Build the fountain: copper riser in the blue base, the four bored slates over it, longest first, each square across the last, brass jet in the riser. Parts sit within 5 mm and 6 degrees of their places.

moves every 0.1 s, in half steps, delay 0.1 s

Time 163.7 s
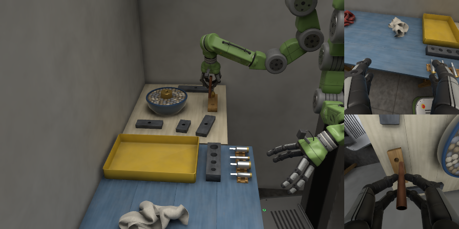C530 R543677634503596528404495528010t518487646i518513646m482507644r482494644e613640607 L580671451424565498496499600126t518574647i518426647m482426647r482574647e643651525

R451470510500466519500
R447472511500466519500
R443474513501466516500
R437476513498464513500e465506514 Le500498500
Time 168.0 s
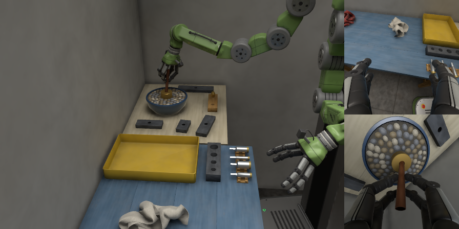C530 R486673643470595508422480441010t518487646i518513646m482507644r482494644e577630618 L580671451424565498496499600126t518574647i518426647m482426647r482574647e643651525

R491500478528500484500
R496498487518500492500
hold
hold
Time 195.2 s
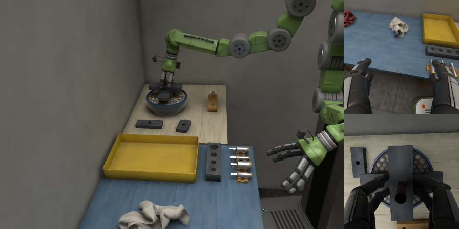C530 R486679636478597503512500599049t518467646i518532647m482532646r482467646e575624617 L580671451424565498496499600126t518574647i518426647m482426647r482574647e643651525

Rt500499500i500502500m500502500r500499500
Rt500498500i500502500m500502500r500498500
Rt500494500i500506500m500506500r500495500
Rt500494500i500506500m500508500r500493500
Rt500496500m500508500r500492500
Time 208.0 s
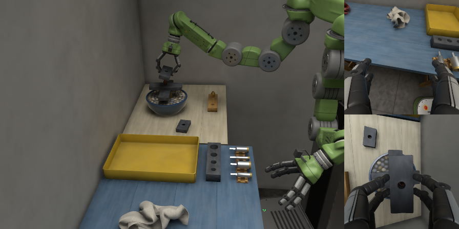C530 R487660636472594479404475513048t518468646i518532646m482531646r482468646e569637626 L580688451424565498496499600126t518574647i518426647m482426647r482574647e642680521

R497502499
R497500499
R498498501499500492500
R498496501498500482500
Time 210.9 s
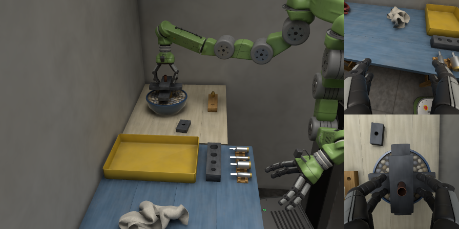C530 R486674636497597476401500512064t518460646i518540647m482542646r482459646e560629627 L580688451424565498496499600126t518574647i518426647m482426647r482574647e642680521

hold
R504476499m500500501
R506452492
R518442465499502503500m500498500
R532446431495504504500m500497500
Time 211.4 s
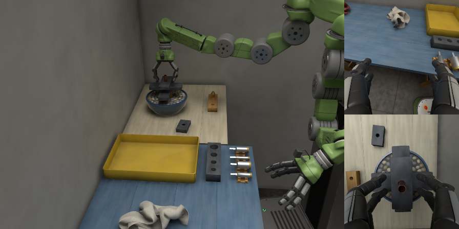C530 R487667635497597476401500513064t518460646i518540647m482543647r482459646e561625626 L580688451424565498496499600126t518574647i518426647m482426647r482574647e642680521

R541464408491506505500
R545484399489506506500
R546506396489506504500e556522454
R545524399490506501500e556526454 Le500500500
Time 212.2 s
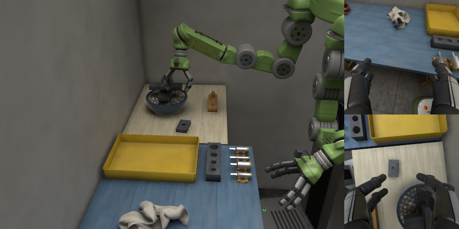C530 R502669597489594469403495522064t518460646i518540647m482541647r482459646e582636609 L581689451424565498496499600126t518574647i518426647m482426647r482574647e642680521

R520598453510506492500
R515600468510506492500
R510590480508504493500
R505570490
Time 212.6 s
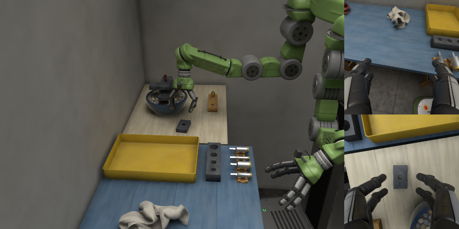C530 R506690586493597476404499526064t518460646i518540647m482541647r482459646e586647603 L580689451424565498496499600126t518574647i518426647m482426647r482574647e642680521

R503542497
R504516501
R503504501
hold
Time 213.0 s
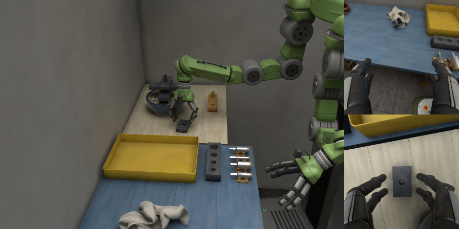C530 R507700585494597478404500527064t518460646i518540647m482541647r482459646e587652602 L580689451424565498496499600126t518574647i518426647m482426647r482574647e642680521

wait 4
R503498501
hold
hold
hold
R501518504
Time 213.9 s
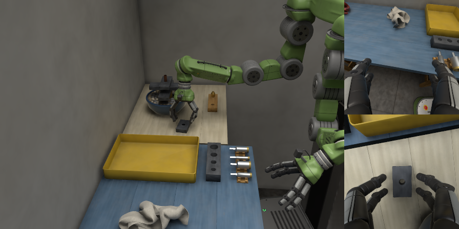C530 R507700585494597478404500527064t518460646i518540647m482541647r482459646e587652602 L580689451424565498496499600126t518574647i518426647m482426647r482574647e642680521

R501536504t500503500i500497500m500497500r500503500
R501538502t500504500i500494499m500494499r500506500
R501532502t500512499i500483498m500483498r500517498
R503518501t500502500i500496500m500496500r500504500
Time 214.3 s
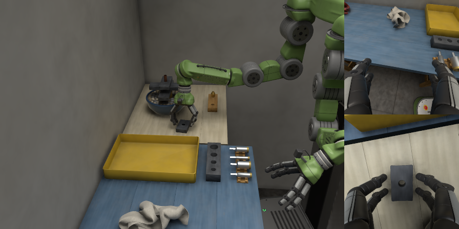C530 R507706586494597478404500527060t518462646i518538646m482538647r482462646e587654602 L580689451424565498496499600126t518574647i518426647m482426647r482574647e642680521

Rt500497501i500504501m500503501r500497501
R503502501502500499500i500506501m500506501r500495501
Rt500502500i500501500m500501500r500499500
Rt500505500i500499500
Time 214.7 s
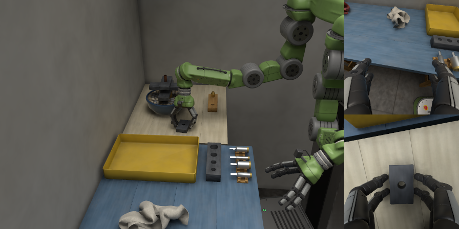C530 R507709586494597478404500527057t518463647i518536647m482535647r482464647e587655602 L581689451424565498496499600126t518574647i518426647m482426647r482574647e642680521

Rt500505500i500499500
Rt500501500i500499500m500499500r500501500
Rt500510497i500485497m500484497r500515497
Rt500520494i500470492m500470492r500530492
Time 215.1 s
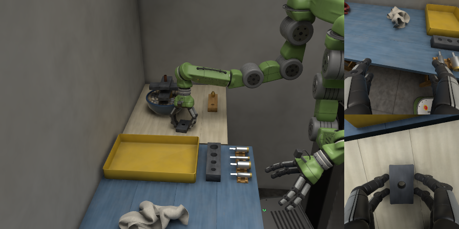C530 R507709586494598479404500527054t518466647i518536647m482536647r482464646e587655602 L581689451424565498496499600126t518574647i518426647m482426647r482574647e642680521

Rt500527491i500462486m500462486r500537487
hold
Rt500525492i500465487m500465487r500534488
Rt500523492i500467488m500467488r500532489
Rt500522493i500468489m500468489r500530490
Rt500521494i500469490m500469490r500529491
Ri500470490m500470490
R502496499t500520494r500528491
R502476499e498498501 Le500498500
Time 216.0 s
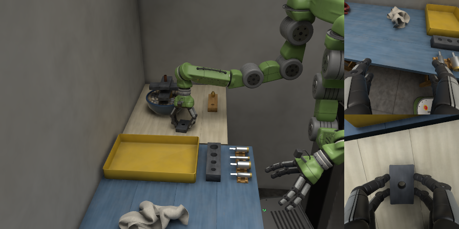C530 R507709586494598479404500527048t518469646i518532646m482532646r482468646e587655602 L580689451424565498496499600126t518574647i518426647m482426647r482574647e642680521

R503452501499504503500
R499428509500514506500
R497414518501524508500
R496420520499530511500
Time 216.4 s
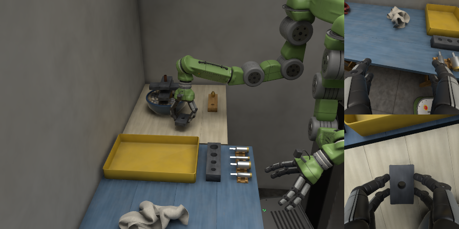C530 R506698587490597479406497534048t518469646i518532646m482532646r482468646e588653602 L580689451424565498496499600126t518574647i518426647m482426647r482574647e642680521

R495436523498534513500
R492446528498536513500
R491448530499536509500
R491450530498536507500
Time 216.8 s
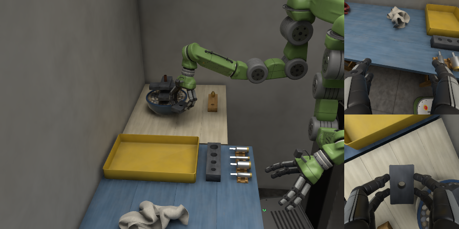C530 R504684593476595483418490557048t518469646i518532646m482532646r482468646e592650604 L581689451424565498496499600126t518574647i518426647m482426647r482574647e642680521

R490452533497538505500
R489452537497538503500
R488452540497536503500
R486454540497536503500e484482508 Le500498500
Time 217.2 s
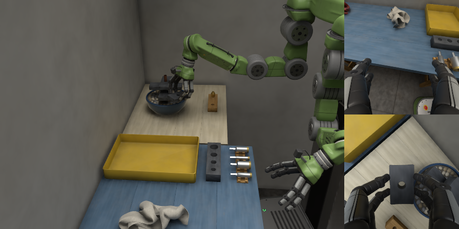C530 R501674600469594488438489577048t518469646i518532646m482532646r482468646e592646605 L580689451424565498496499600126t518574647i518426647m482426647r482574647e642680521

R485456543498538501500
R485458545497538499500
R485460545496536501500
R486462547496536506500
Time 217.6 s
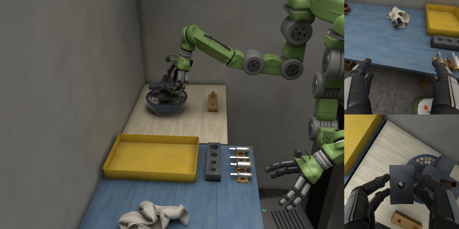C530 R498666610467594495462491592048t518469646i518532646m482532646r482468646e588641607 L580689451424565498496499600126t518574647i518426647m482426647r482574647e642679521

R486464547496536508500
R486468547495536510500
R484468547494536513500
R482470554494534513500
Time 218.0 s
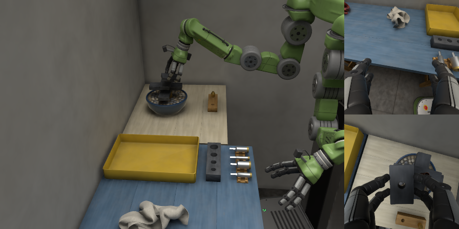C530 R493658622460591502492494600048t518469646i518532646m482532646r482468646e586636611 L580689451424565498496499600126t518574647i518426647m482426647r482574647e642679521

R480474559492532513500
R482486559494524508500
R483498552496514506500
R490504533499508504500
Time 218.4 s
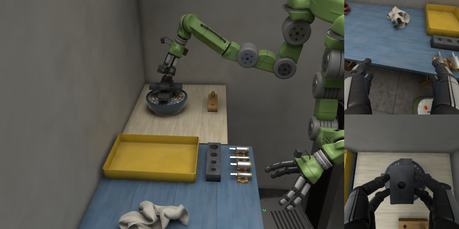C530 R488655634455589505511500599048t518469646i518532646m482532646r482468646e583635615 L580688451424565498496499600126t518574647i518426647m482426647r482574647e642679521

R497504511
R502500499
hold
R504498499
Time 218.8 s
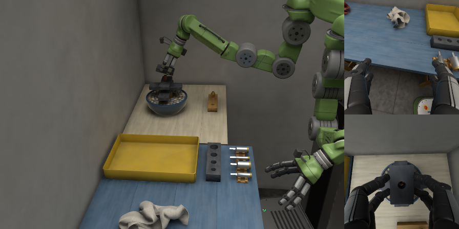C530 R487656636454589506512499599048t518469646i518532646m482532646r482468646e583635616 L580688451424565498496499600126t518574647i518426647m482426647r482574647e642679521

R504498499
hold
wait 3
R503496497
hold
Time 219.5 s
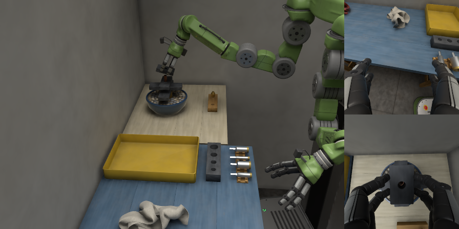C530 R487656636454589506512499599048t518469646i518532646m482532646r482468646e583636616 L580688451424565498496499600126t518574647i518426647m482426647r482574647e642679521

hold
hold
R508508497498498501500
R511516496
R508516497
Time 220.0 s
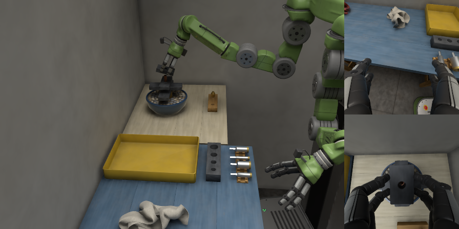C530 R488657636454589506512500599048t518469646i518532646m482532646r482468646e584636616 L580689451424565498496499600126t518574647i518426647m482426647r482574647e642679521

R501512497
R497508499e492510501 Le500498500
R498504501
R498502501500500500500
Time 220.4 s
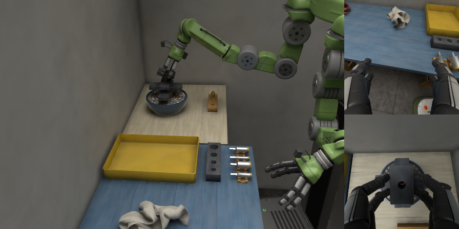C530 R488661635454589505511500599048t518469646i518532646m482532646r482468646e585639615 L581688451424565498496499600126t518574647i518426647m482426647r482574647e642679521

R498502501499500498500
R497498499499500490500
R496498499498500482500
R496498499497500478500
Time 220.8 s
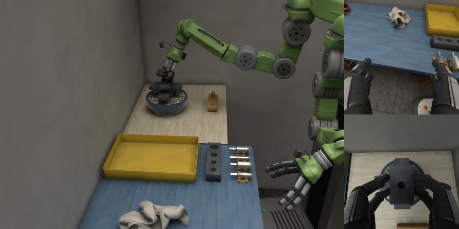C530 R487662636457590505511500599048t518469646i518532646m482532646r482468646e582637616 L581688451424565498496499600126t518574647i518426647m482426647r482574647e642679521

R498498501497500478500
R500498500499500477500
R500500500499500479500
R502498499498500488500
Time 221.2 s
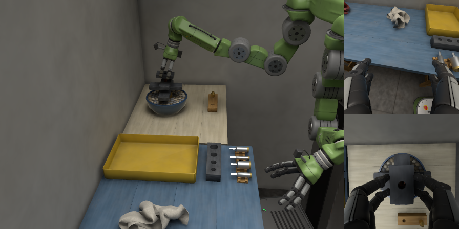C530 R486663636473596503511500599048t518469646i518532646m482532646r482468646e574628617 L580689451424565498496499600126t518574647i518426647m482426647r482574647e642679521

hold
hold
hold
R502510499
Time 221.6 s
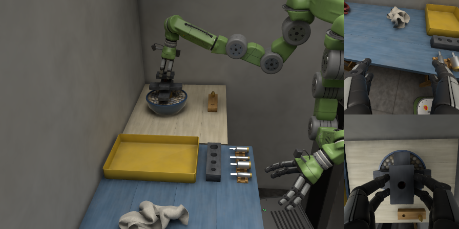C530 R486663636479598502511500599048t518469646i518532646m482532646r482468646e572625618 L580688451424565498496499600126t518574647i518426647m482426647r482574647e642679521

R502524499
R504526501
R504520501t500515497i500477494m500477494r500522495
R504510499t500505499i500492499m500492499r500508499
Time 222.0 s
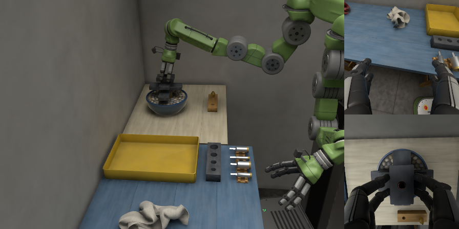C530 R486668636479598502511500599048t518469646i518532646m482532646r482468646e573628618 L580689451424565498496499600126t518574647i518426647m482426647r482574647e642679521

R504502499t500499500i500501500m500501500r500499500
Rt500499500
Rt500499500i500502500m500502500r500499500
Rt500498500i500502500m500502500r500498500
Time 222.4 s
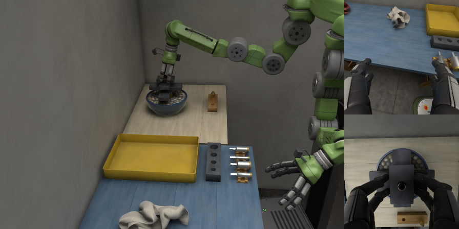C530 R487669636478598502511500599052t518466646i518535646m482534646r482466646e573628618 L581689451424565498496499600126t518574647i518426647m482426647r482574647e642679521

Rt500494500i500505500m500505500r500495500
Rt500494500i500506500m500507500r500493500
Ri500504500m500508500r500495500
Rm500507500
hold
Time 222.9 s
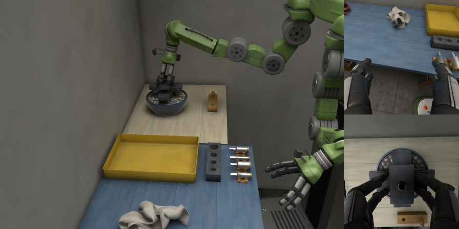C530 R487669636479598502511500599063t518460646i518540646m482540646r482461646e573628618 L580689451424565498496499600126t518574647i518426647m482426647r482574647e642679521

hold
Rm500502501
Rm500501501r500499501
R500500500m500500501
hold
Rm500499500
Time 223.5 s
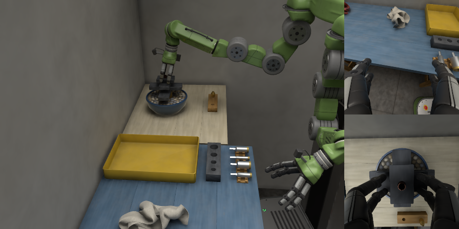C530 R487669636479598502511500599064t518460646i518540646m482544647r482459647e572628618 L581689451424565498496499600126t518574647i518426647m482426647r482574647e642679521

Rm500498500
hold
Rm500497500r500500499
R503496501 L502494499
R503482501m500497500e500488500 L502480499e499490496
R502466499e498474501 L502468499e498480494
